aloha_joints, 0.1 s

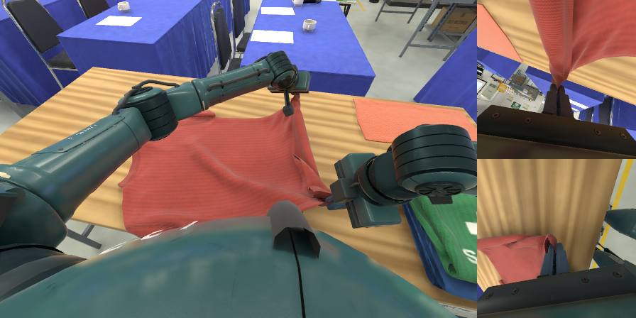R joints 77 51 -81 143 72 -90 165, 311 -140 934, 20 10 -97, -94 -26 -22, 3. L joints 73 5 -74 59 43 -50 -126, 695 -49 939, 69 -32 -65, 21 95 -25, 4. Torso joints 378. Base. Head 12 52. Camera 103 16 1299, 60 13 -79, 21 -98 0
[1.274, 0.092, -1.298, 1.029, 0.746, -0.864, -2.199, 0.03, 1.336, 0.898, -1.410, 2.501, 1.259, -1.574, 2.873, 0.02, 0.378, 0.000, 0.000, 0.000, 0.211, 0.907]

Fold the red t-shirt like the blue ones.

[1.254, 0.046, -1.319, 0.958, 0.738, -0.819, -2.236, 0.00, 1.290, 0.915, -1.454, 2.501, 1.173, -1.566, 2.876, 0.00, 0.379, 0.000, 0.000, 0.000, 0.212, 0.907]
